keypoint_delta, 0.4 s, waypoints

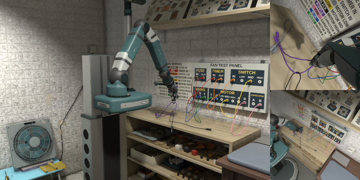R 278 320 1713, 11 99 -9, 61 0 79, 0, tips 15 40 126, 16 52 126, 6 44 68. Base. Camera 457, 0 14 99, 100 1 0

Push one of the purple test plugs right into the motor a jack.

R458411571502500499502500510t500508497i501493498m500500500 B500500500
